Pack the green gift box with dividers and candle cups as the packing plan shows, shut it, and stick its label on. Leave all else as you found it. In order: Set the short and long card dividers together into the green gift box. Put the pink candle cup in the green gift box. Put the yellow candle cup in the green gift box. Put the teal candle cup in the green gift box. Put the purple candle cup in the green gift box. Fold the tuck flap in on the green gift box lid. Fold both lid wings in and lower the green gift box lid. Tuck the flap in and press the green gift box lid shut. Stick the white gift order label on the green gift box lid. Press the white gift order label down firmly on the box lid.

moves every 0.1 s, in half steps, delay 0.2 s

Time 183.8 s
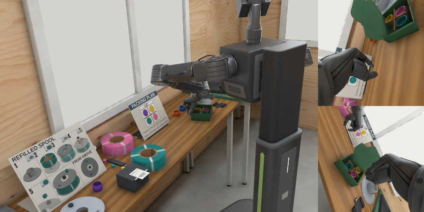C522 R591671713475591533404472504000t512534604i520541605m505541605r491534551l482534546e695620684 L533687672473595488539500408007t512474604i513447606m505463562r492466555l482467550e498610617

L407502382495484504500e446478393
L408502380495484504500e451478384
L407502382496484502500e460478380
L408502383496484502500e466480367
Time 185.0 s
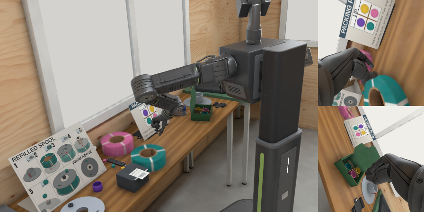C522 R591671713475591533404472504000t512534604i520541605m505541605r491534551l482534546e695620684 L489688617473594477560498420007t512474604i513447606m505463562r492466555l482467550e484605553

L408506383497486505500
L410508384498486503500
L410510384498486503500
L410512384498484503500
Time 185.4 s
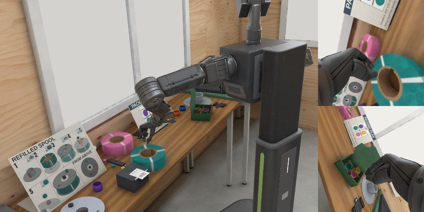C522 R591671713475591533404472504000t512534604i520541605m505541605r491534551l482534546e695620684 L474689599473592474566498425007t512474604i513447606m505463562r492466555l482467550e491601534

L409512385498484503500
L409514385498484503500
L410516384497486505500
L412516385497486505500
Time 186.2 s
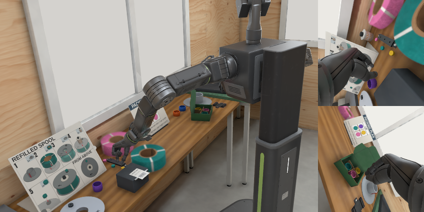C522 R591671713475591533404472504000t512534604i520541605m505541605r491534551l482534546e695620684 L445694563474591467577499437007t512474604i513447606m505463562r492466555l482467550e500597521

L434518414498488503500
L450514434498492503500
L470508460
L486502480
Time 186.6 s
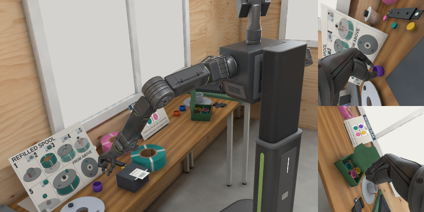C522 R591671713475591533404472504000t512534604i520541605m505541605r491534551l482534546e695620684 L431698547476590465582500443007t512474604i513447606m505463562r492466555l482467550e498598523

hold
hold
hold
hold
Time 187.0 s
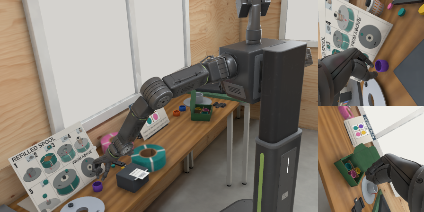C522 R591671713475591533404472504000t512534604i520541605m505541605r491534551l482534546e695620684 L427699542476590464583500444007t512474604i513447606m505463562r492466555l482467550e497599525

hold
L503498502
hold
L504498500
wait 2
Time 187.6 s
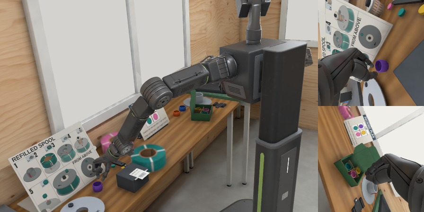C522 R591671713475591533404472504000t512534604i520541605m505541605r491534551l482534546e695620684 L428699542475590464583500444007t512474604i513447606m505463562r492466555l482467550e497599525

hold
R487506499497504498500
R469516498494508494500t500501500i500501500m500501500r500500501l500500501
R444530498490512490500t500497500i501506500m500506500r500500502l500499502
R420542498486516485500t500494501i500508500m500509500l500499503
R405554496482520483500i500509500m500508500r500500502
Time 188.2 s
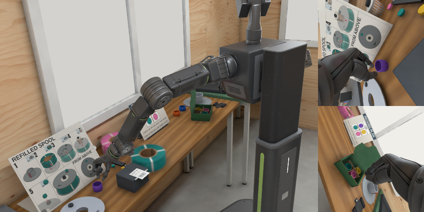C522 R589672713476592533404473506000t512534604i520541605m505542605r491534551l482534547e693623684 L428699542475590464583500444007t512474604i513447606m505463562r492466555l482467550e497599525

R397564494481522480500r500500502
R396570493481522480500
R397576494483520481500r500500501
R406580494483518481500
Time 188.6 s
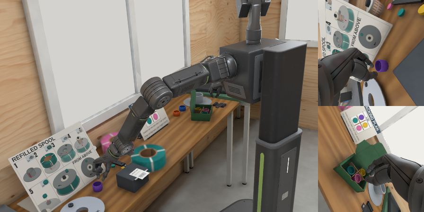C522 R576681713487596526403483517009t512529605i520550605m505551605r492534554l482533549e678640685 L428699542475590464583500444007t512474604i513447606m505463562r492466555l482467550e497599525

R415578495486518485500
R433566496488514489500
R451550497492512491500
R471530497
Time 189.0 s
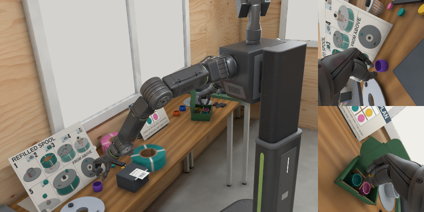C522 R561693712500599517404495529011t512528605i520551605m505551605r492534555l482533550e657651684 L428699542475590464583500444007t512474604i513447606m505463562r492466555l482467550e497599525

hold
hold
hold
hold
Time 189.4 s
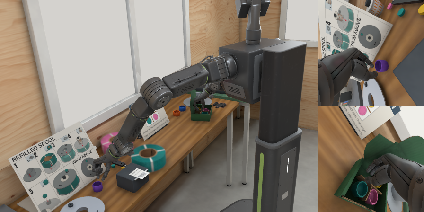C522 R554699711505599513406500534011t512528605i520551605m505551605r492534555l482533550e648654683 L428699542475590464583500444007t512474604i513447606m505463562r492466555l482467550e497599524

R503516499
R501528498
R501536498
R501532498
R503522499
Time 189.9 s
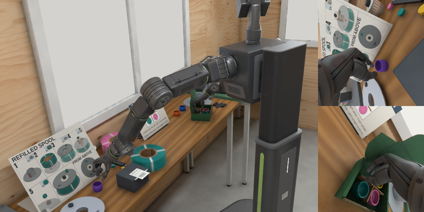C522 R554702711505599513406500534011t512528605i520551605m505551605r492534555l482533550e647654682 L428699542475590464583500444007t512474604i513447606m505463562r492466555l482467550e497599524

hold
R503504499
hold
hold
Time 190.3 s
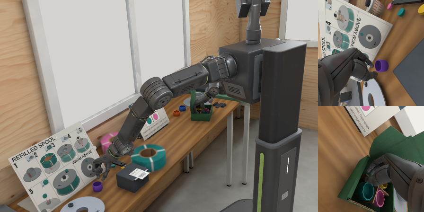C522 R554706711505599513406500534010t512528605i520551605m505551605r492534555l482533550e647655681 L428699542475590464583500444007t512474604i513447606m505463562r492466555l482467550e497599524

Rt500504499i500498500m500498500
Rt500506499i500496500m500495500
Rt500506500i500496500
Ri500495500m500495500
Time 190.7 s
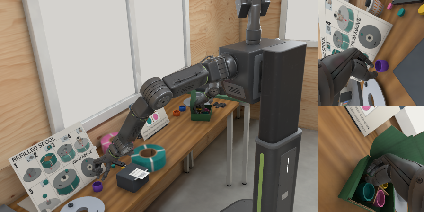C522 R554706711505599513406500534008t512530604i520550605m505550605r492534555l482533550e647655681 L428699542475590464583500444007t512474604i513447606m505463562r492466555l482467550e497599524

Rt500504500i500495500m500495500
Rt501499500i500495500m499500500
Rt501505498i499499499m499498499
Rt501511496i498498498m500496497r500500498l501500498
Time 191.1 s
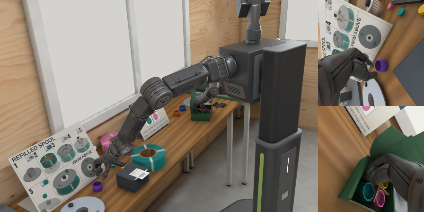C522 R554706711505599513406500534000t512533605i521546606m506546606r492534555l482533550e647655681 L428699542475590464583500444007t512474604i513447606m505463562r492466555l482467550e497599524

Rt501512496
Rt501510497i499497499m500496498r500500498
Ri499496499r500500498l501500498
Rr500500498
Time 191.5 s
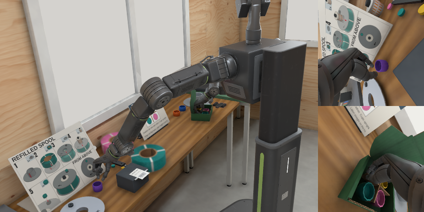C522 R554706711505599513406500534000t512535604i520546605m506546605r492534553l482533548e647655681 L428699542475590464583500444007t512474604i513447606m505463562r492466555l482467550e497599524

Ri499495498m499495498r500500498l500500498
hold
Rr500500498l500500498
hold
R503498499500496500500
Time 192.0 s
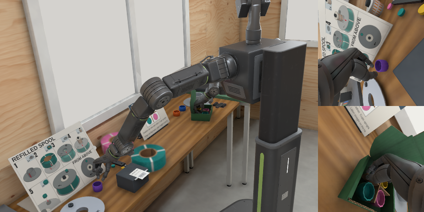C522 R554706711505599513406500534000t512535605i519546605m505546605r492534551l482533546e647655681 L428699542475590464583500444007t512474604i513447606m505463562r492466555l482467550e497599524

R505498499500492500500r500501498l500501499
R508498498500488500500
R509498496499486502500
R507500495499486502500
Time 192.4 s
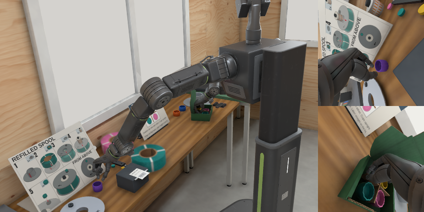C522 R554706711505599514405500532000t512535605i519546605m505546605r492534548l482533544e647655681 L428699542475590464583500444007t512474604i513447606m505463562r492466555l482467550e497599524

R507500495500486500500
R508500498500486500500
R508498498500486500500t500509497i500496499r500501499l500501499
hold
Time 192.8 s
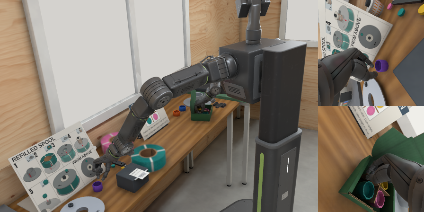C522 R555706710503599514403500524000t512535605i519546605m505546605r492535548l482534544e649654682 L428699542475590464583500444007t512474604i513447606m505463562r492466555l482467550e497599524

hold
hold
R503500499500498500500
hold
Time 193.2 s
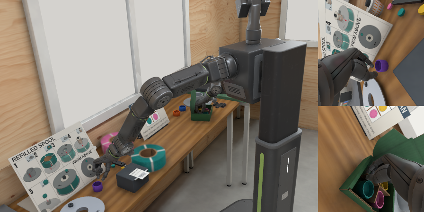C522 R556706710503599514402500519000t512535605i520546606m505546605r492536547l482535543e650653683 L428699542475590464583500444007t512474604i513447606m505463562r492466555l482467550e497599524

hold
hold
Rt500506498i499497499m500497499
Rt500502499i500499499m500499499
Rt500499500i500501500m500501500
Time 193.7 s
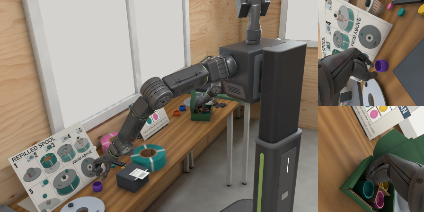C522 R556706710503599514402500519000t512535605i520546606m505546605r492536547l482535543e650653684 L428699542475590464583500444007t512474604i513447606m505463562r492466555l482467550e497599524

Rt500499500i500502500m500501500
Rt500498500i500502500m500502500
Rt500498500i500503500m500503500
Rt500496500i500503500m500504500
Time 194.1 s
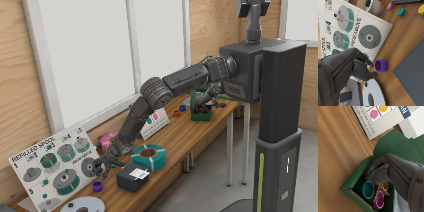C522 R556706710503599514402500519002t512533605i520548605m505547606r492536547l482535543e650653684 L428699542475590464583500444007t512474604i513447606m505463562r492466555l482467550e497599524

Rt500497500m500502500
hold
hold
hold
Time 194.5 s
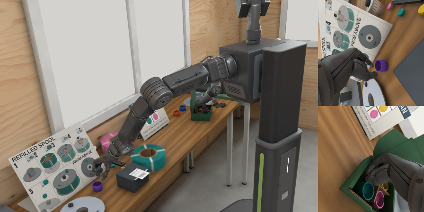C522 R556706710503599514402500519008t512530605i520551605m505551606r492536547l482535543e650653684 L428699542475590464583500444007t512474604i513447606m505463562r492466555l482467550e497599524

hold
R500488500
R500476500
R500464500t500499500r500500501l500500501
R500460500i500499500r500499503l500499503
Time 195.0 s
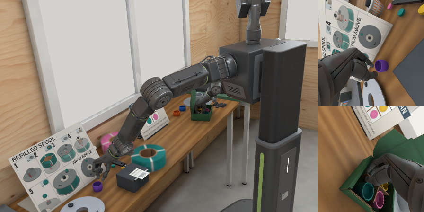C522 R556705710503599514402500519009t512529605i520551605m505551606r492536547l482535543e650653684 L428699542475590464583500444007t512474604i513447606m505463562r492466555l482467550e497599524

R502468501t501499500r500497504l501498505
Rt501500500r500499505
R503492499l500500503
Rr500500502l500500502
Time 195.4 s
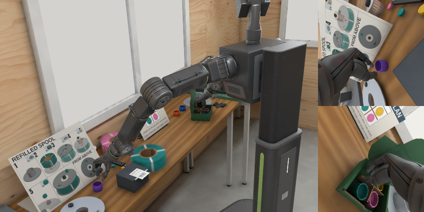C522 R556700710503599514402500519009t512528605i520550605m505551606r492533551l482533546e650652685 L428699542475590464583500444007t512474604i513447606m505463562r492466555l482467550e497599524

Rr500500502
Rl500500501
R503496499r500500502l500500501 L502500501
R504482500 L501510498
R511464502501500503500 L498522496
R533446507504498505500 L499532495
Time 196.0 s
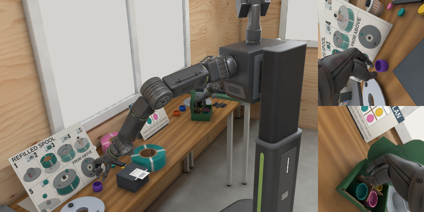C522 R556699710503599514402500519009t513529605i520550605m505551606r492534555l482533549e650651685 L428699542475590464583500444007t512474604i513447606m505463562r492466555l482467550e497599525

R559434513507496508500 L500536496
R584426518511494513500 L501534498
R600422523512492516500 L503530499
R611424524513492517500 L503520499
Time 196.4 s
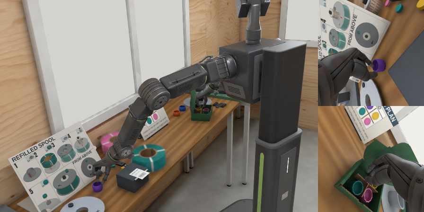C522 R559692711501599516402498518009t513529605i520550605m505551606r492534556l482533550e655649687 L427704542475590464583500444007t512474604i513447606m505463562r492466555l482467550e494601528

R615430525513490517500
R621440526515490518500
R623450527515490518500
R622458529515490518500
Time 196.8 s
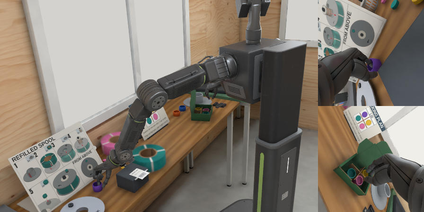C522 R575681715491597522402488513009t513529605i520550605m505551606r492534556l482533550e675639688 L427708541475590464583500444007t512474604i513447606m505463562r492466555l482467550e492603532

R614466526515492518500
R595474523513492514500
R573482517509494512500
R547488511
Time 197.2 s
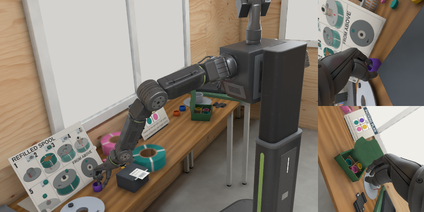C522 R594673720480593530403477507009t513529605i520550605m505551606r492534556l482533550e694620685 L427708541475590464583500444007t512474604i513447606m505463562r492466555l482467550e492603532

hold
hold
hold
hold
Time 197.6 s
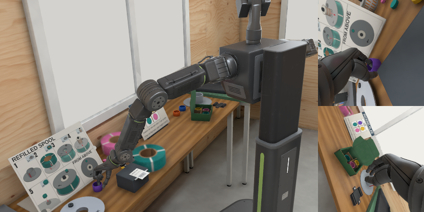C522 R602671722475591533404472503009t513529605i520550605m505551606r492534556l482533550e699607684 L427708541475590464583500444007t512474604i513447606m505463562r492466555l482467550e492603532

hold
Lt500497500i500503500
Lt500495500i500505500
Lt500495500i500506500
Lt500495500i501506500
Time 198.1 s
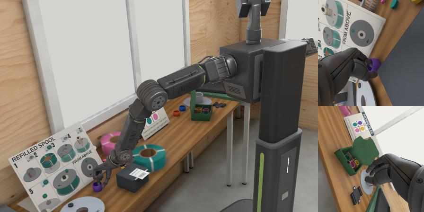C522 R603671722475591533404472503009t513529605i520550605m505551606r492534556l482533550e699606684 L427708541475590464583500444006t512474604i513448606m505463562r492466555l482467550e492603532

Lt500496500i501506500
Lt500495500i501505499
Lt501497499i501505498
Lt501492497i501507497m500500497r500500498l500500498
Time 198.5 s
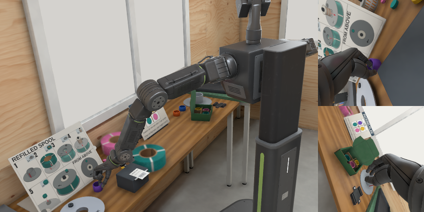C522 R603671722475591533404472503009t513529605i520550605m505551606r492534556l482533550e699606684 L427708541475590464583500444000t512469605i514454606m505463562r492466555l482467550e492603532

Lt502490496i501505498
Lt501491496i500503498m500500497r500500498l501500498
Lt501491497m500500497r500500498l501500498
hold
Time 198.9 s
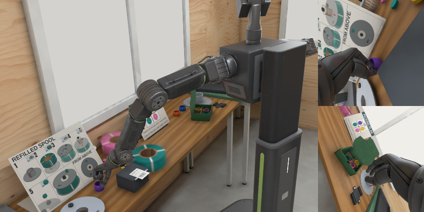C522 R603671722475591533404472503009t513529605i520550605m505551606r492534556l482533550e699606684 L427708541475590464583500444000t512470605i514458605m505463560r492466554l482467549e492603532

Lt502491497m500500497r500500498l500500498
hold
Lm500500498r500500498l500500498
R499498497 L501494498
R486500488 L501478498
R469500473 L503454502m500499499r499499499l500499499
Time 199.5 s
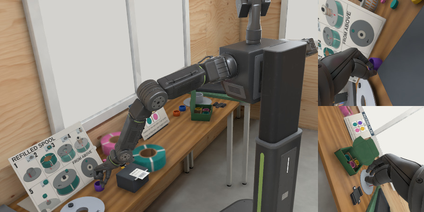C522 R603671722475591533404472503009t513529605i520550605m505551606r492534556l482533550e699606684 L427708541475590464583500444000t512470604i514458605m505463555r492466550l482467545e492603532

R445500452 L513430517500504500500
R421498436 L526412536503512499500
R408498427 L543410562503520499500
R404496426 L557414586504528500500
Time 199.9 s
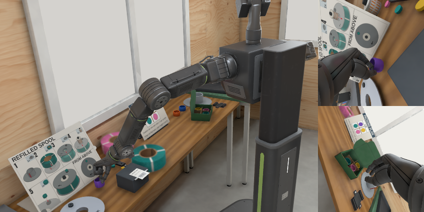C522 R597671717475591533404472503009t513529605i520550605m505551606r492534556l482533550e698611684 L428701543475590464583500444000t512470604i514458605m505462554r491465549l482466544e495600527

R417496436 L567422603504534500500
R437496450 L574430612504536500500
R461496468 L577438616505538499500
R482498483 L581448620507538500500
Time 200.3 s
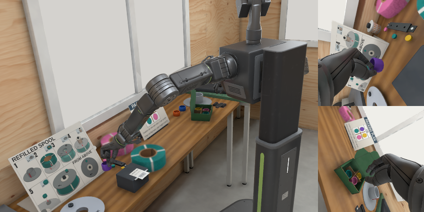C522 R583671707475591533404472503009t513529605i520550605m505551606r492534556l482533550e691630682 L436688556470590469574501432000t512470604i514458605m505462554r491465549l482466544e502594518

L582458621507540500500t503491498i500502499r500499499l500499500
L583468624507540500500
L585476625507540500500
L585482625507540500500
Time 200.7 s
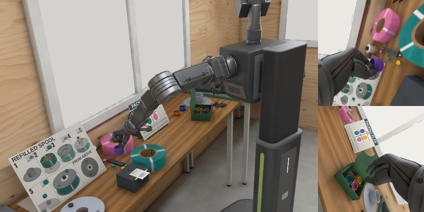C522 R579671704475591533404472503009t513529605i520550605m505551606r492534556l482533550e686636681 L449680575465591479558503419000t512469605i514458605m505462554r491465549l482466544e505591516

L585486625507540500500
L585490625507540500500
L583494624507540500500
L583496624505540499500
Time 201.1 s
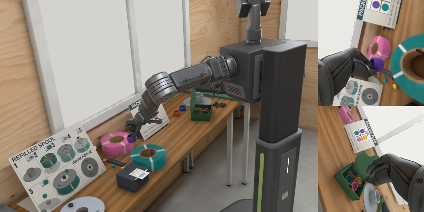C522 R579671704475591533404472503009t513529605i520550605m505551606r492534556l482533550e686636681 L462677595462592489540506408000t512469605i514458605m505462554r491464548l482465544e501592519

L583498624505540499500
L582496626507540500500
L583496624507540500500
L583494624507540500500
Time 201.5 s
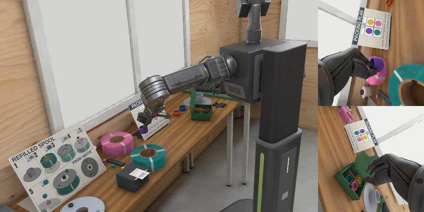C522 R579671704475591533404472503009t513529605i520550605m505551606r492534556l482533550e686636681 L475677615461592500519508402000t512469605i514457605m505462554r491464548l482465544e495597527

L585494625507540500500
L583494624507540500500e464538599
L582494626507540500500
L580492625507540500500
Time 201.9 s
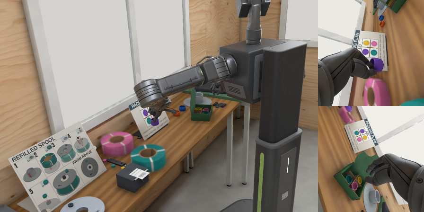C522 R579671704475591533404472503009t513529605i520550605m505551606r492534556l482533550e686636681 L488676635463592512497512401000t512469605i514457605m505462554r491464548l482465544e488604540

L579492619505540499500
L576490613505538499500
L565492595505532499500
L549492575504524500500
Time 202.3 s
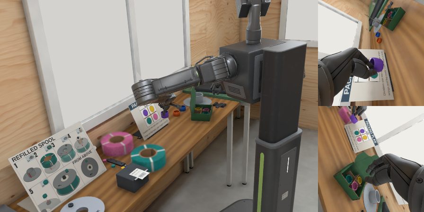C522 R579671704475591533404472503009t513529605i520550605m505551606r492534556l482533550e686636681 L500676655467592522476515404000t512469605i514457605m505462554r491464548l482465544e484609557

L531494546504516500500
hold
hold
hold
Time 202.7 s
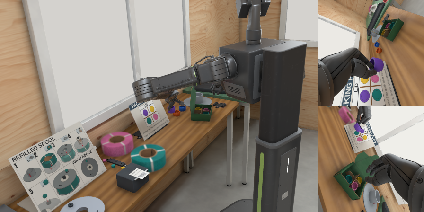C522 R579671704475591533404472503009t513529605i520550605m505551606r492534556l482533550e686636681 L508675667470591528464517408000t513469605i514457605m505462554r491464548l482465544e483612569

hold
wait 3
L499500497
hold
hold
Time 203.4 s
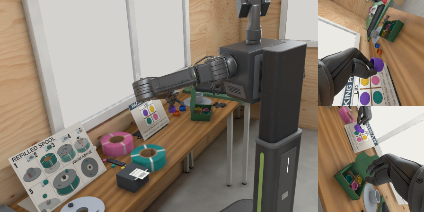C522 R579671704475591533404472503009t513529605i520550605m505551606r492534556l482533550e686636681 L508675667471591529463517409000t513469605i514457605m505462554r491464548l482465544e483612570

Lt503491496i501504498
hold
hold
hold
B500497502
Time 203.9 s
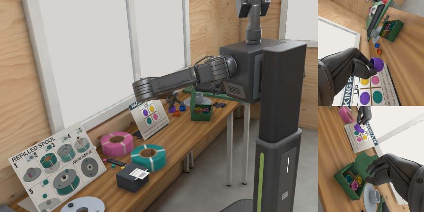C522 R579671704475591533404472503009t513529605i520550605m505551606r492534556l482533550e686636681 L508675667471591529463517409000t514469604i514457605m505462554r491464548l482465544e483612570

Lt501491497i500503498 B500489508
B501477516
B502466524
B503456531
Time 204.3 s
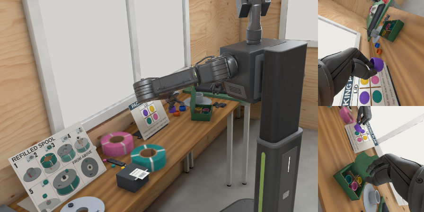C522 R579671705474591533404472502009t513529605i520550605m505551606r492534556l482533550e687636683 L509675667471591529465518408000t514469604i514457605m505462554r491464548l482465544e484612570

B504447537
B504441541
B505438544
B505438544
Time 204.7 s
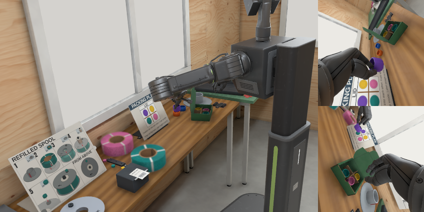C522 R583671715471591530404472492009t513529605i520550605m505551606r492534556l482533550e692636701 L517675671468591526474517405000t513469604i514457605m505462554r491464548l482465544e500612571

B505440543
B504443540
B504449536
B503458530
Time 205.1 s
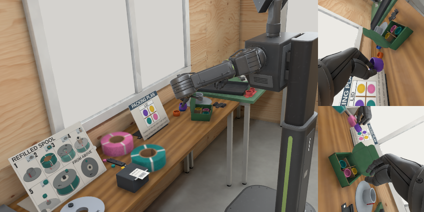C522 R587671728467591526406472480009t513529605i520550605m505551606r492534556l482533550e696636729 L527675676464591521486517402000t513469604i514457605m505462554r491464548l482465544e523612574

B502468523
B501479515
B500490507
B498493505
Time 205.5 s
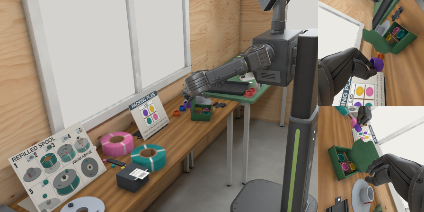C522 R588671737465591523408472472009t513529605i520550605m505551606r492534556l482533550e697637749 L533675680463591518495517402000t513469604i514457605m505462554r491464548l482465544e539612579

B495486511
B492473521
B489461530
B486451536
